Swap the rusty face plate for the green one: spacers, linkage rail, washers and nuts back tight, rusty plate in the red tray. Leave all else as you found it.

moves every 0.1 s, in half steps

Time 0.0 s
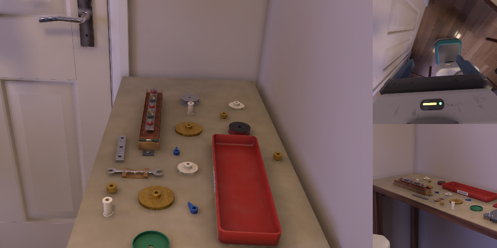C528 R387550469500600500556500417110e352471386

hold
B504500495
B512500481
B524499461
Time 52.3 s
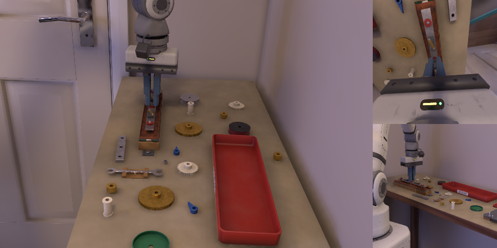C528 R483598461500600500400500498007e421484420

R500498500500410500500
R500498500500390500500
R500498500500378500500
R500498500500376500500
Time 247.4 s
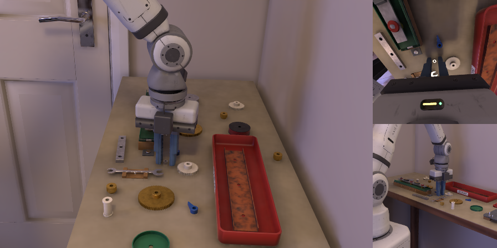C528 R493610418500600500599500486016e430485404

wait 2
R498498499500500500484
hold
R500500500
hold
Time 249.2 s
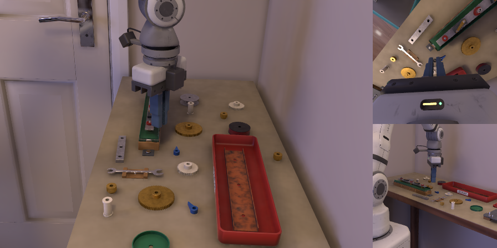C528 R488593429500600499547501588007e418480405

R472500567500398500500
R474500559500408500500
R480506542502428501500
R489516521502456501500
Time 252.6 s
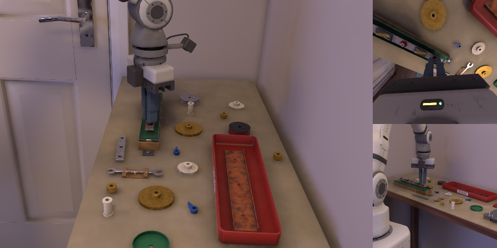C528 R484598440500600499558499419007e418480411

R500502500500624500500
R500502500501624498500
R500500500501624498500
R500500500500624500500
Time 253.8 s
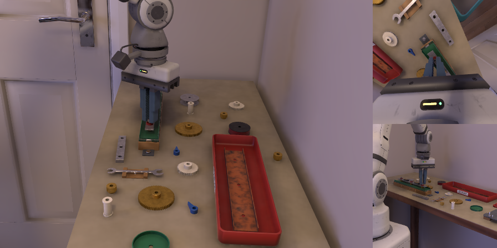C528 R483598440500600499417500556007e418481411

R500498500501574498500
R500498500501530498500
hold
hold
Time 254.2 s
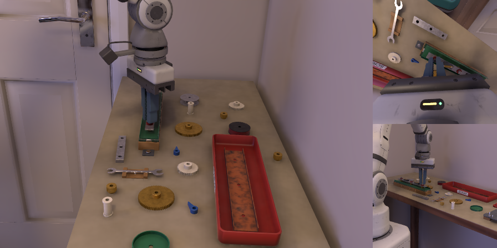C528 R483598440500600500441500580007e418480411

R500498500500492500510
R500498500500484500506
R500498500500462500500
R500498500500438500500
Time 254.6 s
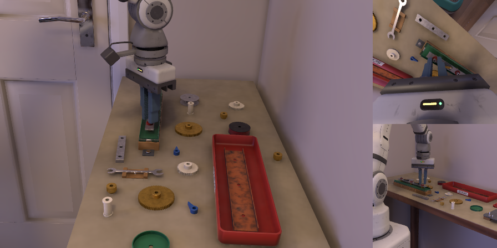C528 R484598440500600500434500575012e418480411

R500500500500410500500
R500500500498392499500
R500500500498382499500
R498500499499380502500
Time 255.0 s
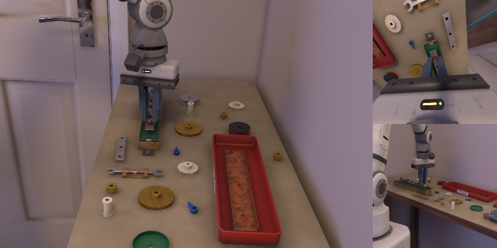C528 R484598440501600500400501507013e418480411

R500500500499380502500
R500500500500380500500
R500500500500378500500
R498500499500378500500
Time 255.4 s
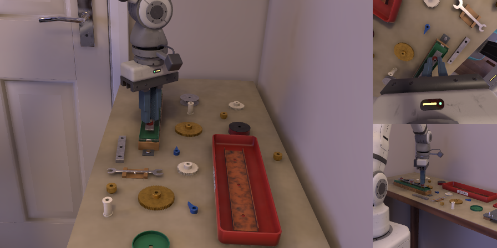C528 R484598440500600500423500436013e418480411

R500500500500380500500
R500500500500380500500
R500500500499380502500
R500500500499380502500
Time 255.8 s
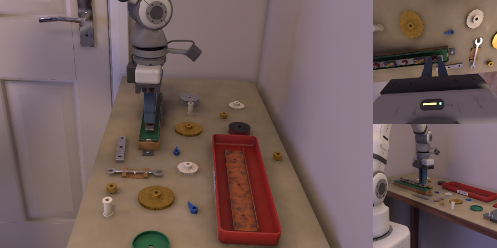C528 R484598440500600500510500401013e418480411

R500500500500380500500
R500500500500380500500
R500500500500380500500
R500500500500378500500
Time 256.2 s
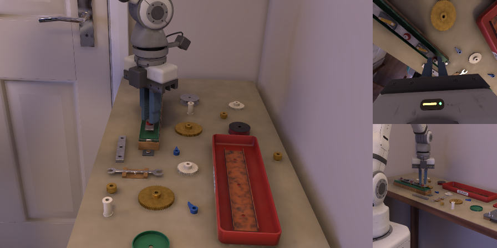C528 R484598440500600500576500435013e419481411

R500500500500378500500
R498500499500380500500
R500500500500380500500
R500500500500380500500
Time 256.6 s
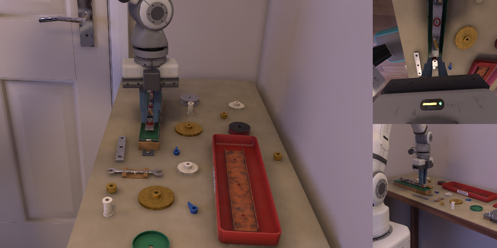C528 R483598440500600500599500517013e419481411

R500500500500380500500
R500500500500388500500
R500498500500428500500
R500498500500472500500
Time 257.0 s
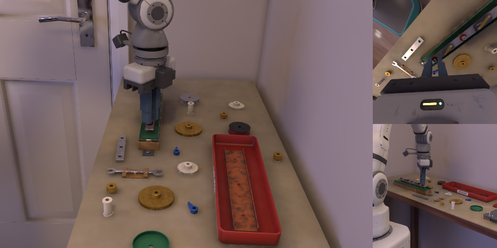C528 R484598440500600500553501585013e419481411

hold
R500500500501500498500
hold
R498500499500500500500
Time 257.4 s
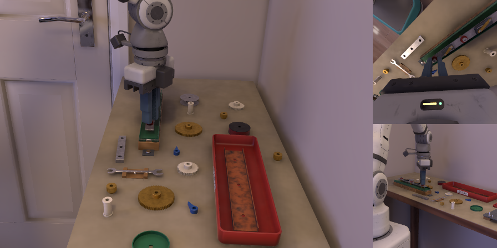C528 R484598440500600500551500586013e418480411

R500500500500502500487
R500500500500506500500
R500500500500514500500
R500500500500536500500
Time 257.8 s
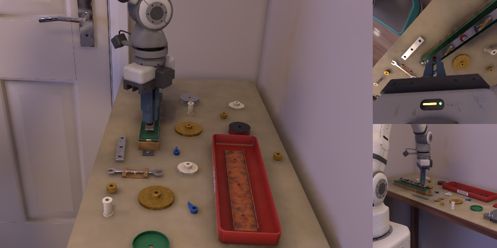C528 R484598440500600500555500584007e418480411

R500500500500562500500
R500500500500590500500
R500500500500610500500
R500500500500618500500
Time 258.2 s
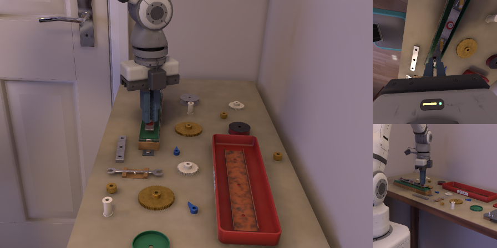C528 R484598440500600500593500538007e418481411

R500500500500620500500
R500500500500620500500
R500500500500620500500
R500500500500620500500
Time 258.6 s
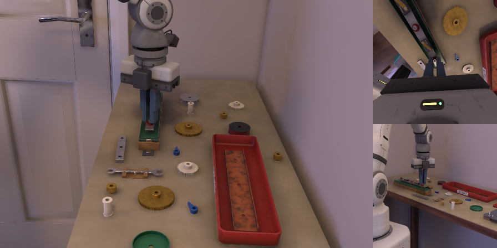C528 R483598440500600499593500464007e419481411

R500500500500620500500
R500500500501622498500
R500500500501622498500
R500500500500620500500
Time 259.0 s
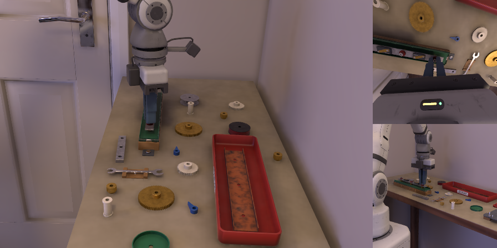C528 R483598440500600500532500405007e418480411

R500500500500620500500
R500500500500620500500
R500500500500620500500
R500500500500620500500
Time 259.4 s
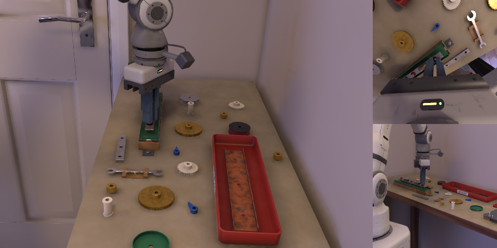C528 R483598440500600499439499420007e419481411

R500500500500622500500
R500500500501622498500
R500500500501620498500
R500500500500620500500
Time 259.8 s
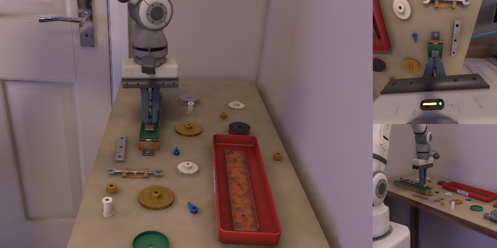C528 R483598440500600500401500485007e419481411

R500500500500620500500
R500500500500620500500
R500500500500612500500
R500500500500572500500
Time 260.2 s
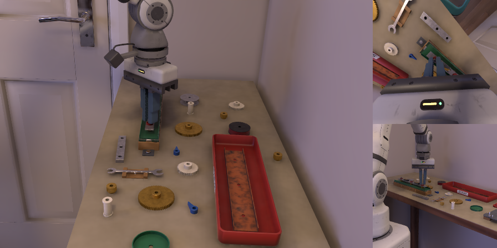C528 R484598440500600500431500572007e419481411

R500500500500528500500
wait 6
R500502500
hold
hold
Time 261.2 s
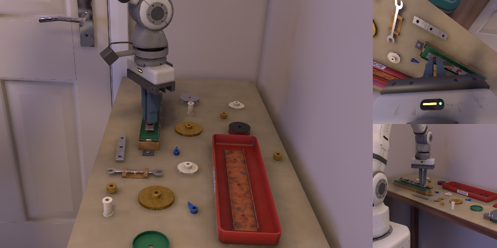C528 R484598440500600500440500580007e419481411

R500502500500496500510
R500502500500486500506
R500502500500462500500
R500502500500438500500
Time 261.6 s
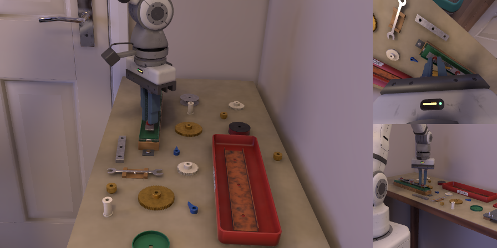C528 R484599440500600500430500572013e419481411

R500500500500412500500
R498498499500394500500
R500498500500386500500
R500500500500384500500
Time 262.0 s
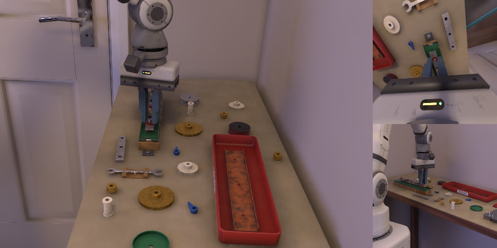C528 R483598440500600499400500509013e419481411

R500500500500384500500
R500500500500384500500
R500498500500384500500
R500500500500384500500
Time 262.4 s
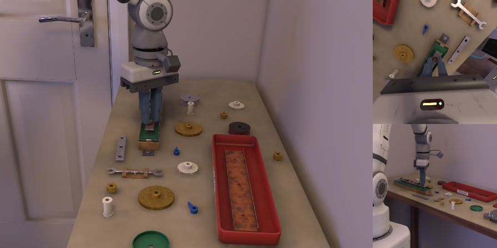C528 R484598440500600500427500432013e419481411

R500500500500384500500
R498500499500384500500
R500500500500384500500
R500500500500384500500
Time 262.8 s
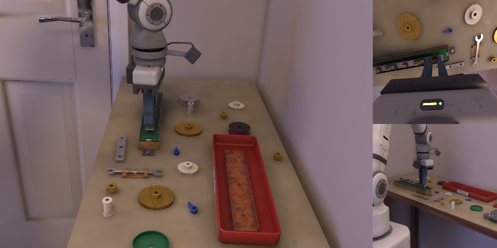C528 R483599440500600500502500400013e419481411

R500500500499384502500
R500498500500384500500
R500498500500384500500
R498500499498384499500
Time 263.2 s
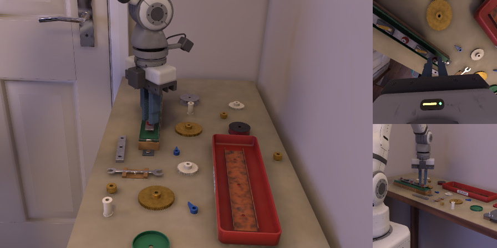C528 R484598440500600500576500435013e419481411

R500500500498384499500
R500500500500384500500
R500500500500384500500
R500500500500384500500
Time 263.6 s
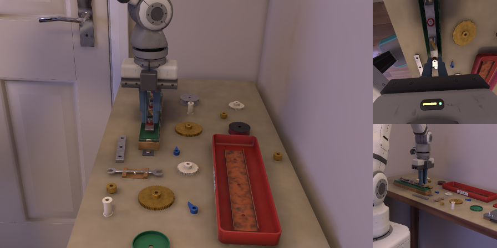C528 R484599440500600500599500513013e419481411

R500500500500384500500
R500500500500384500500
R500500500500384500500
R500498500500392500500
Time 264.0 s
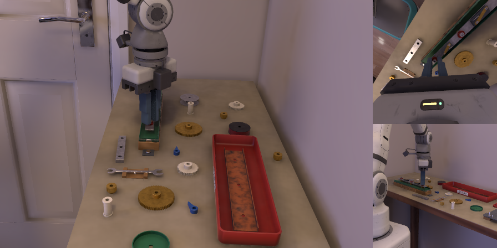C528 R484599440500600500557500582013e419481411

R500498500500432500500
R498500499500474500500
hold
R500500500
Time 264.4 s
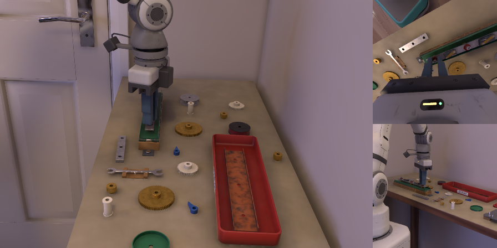C528 R483599440500600500529500596013e419481411

R500498500500502500487
R500500500500506500500
R500500500500514500500
R500500500500536500500
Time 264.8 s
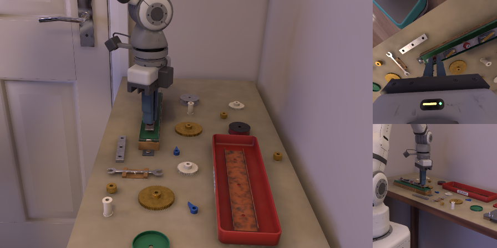C528 R483599440500600500533500594008e419481411

R500500500500562500500
R500500500500588500500
R500500500500606500500
R500500500500614500500
